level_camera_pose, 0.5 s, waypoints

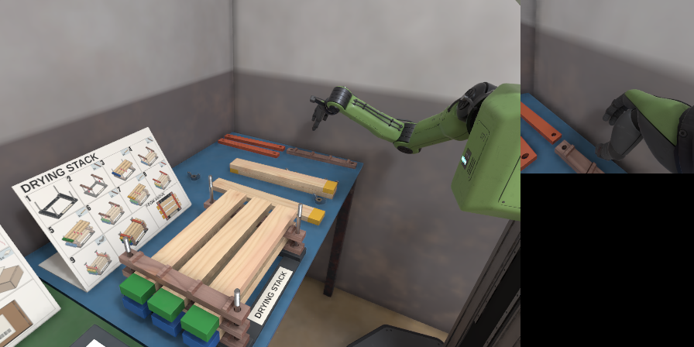R 235 447 1207, -25 92 31, 21 -26 94, 43, tips 15 18 124, 23 76 126, 6 76 125, -10 40 66. Base. Camera 609, 1 50 87, 100 -3 0
R559612552475592531521474594043t500500500i500500500m500500500r500500500 B500500500

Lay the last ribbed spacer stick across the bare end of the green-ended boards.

R568639549500600501544499590044t500499501
